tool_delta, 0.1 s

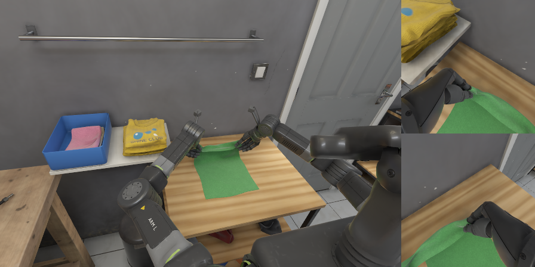R 219 624 801, -69 73 4, 51 44 74, 0, tips 13 44 125, 19 54 127, 2 48 125, -13 47 122, -28 49 109. L 31 623 753, 58 73 36, 80 -44 -42, 0, tips 14 -45 125, 21 -53 127, 4 -47 125, -13 -47 122, -28 -49 110. Base. Camera 731, 4 58 81, 100 -6 0

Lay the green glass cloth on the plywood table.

R500500500500500500501t506534484i501480492m503490496r500500500 L500500500500500500500t505468485i498522491m501509495r500500500l500500500 B500500500
